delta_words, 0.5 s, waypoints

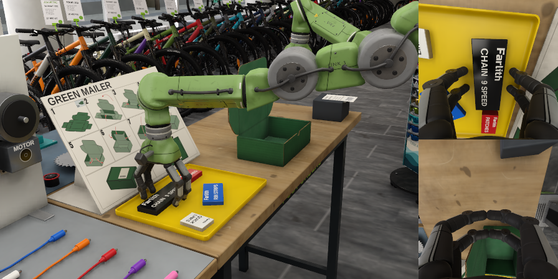R 278 349 1501, -9 99 5, 84 10 -53, 0, tips 18 -8 130, 18 5 130, -18 7 130, -18 -6 130. L -127 480 965, 0 100 0, -89 0 46, 73, tips 19 45 147, 18 -44 147, -18 -44 147, -18 45 147. Base. Camera 1341, -1 34 94, 100 4 0

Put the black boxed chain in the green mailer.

R left 1 tipaway 0 open 1t500502499i500498499m500498499r500502499 L right 1 ccw 1 close 20t500489500i500513500m500513500r500487500 B500499500
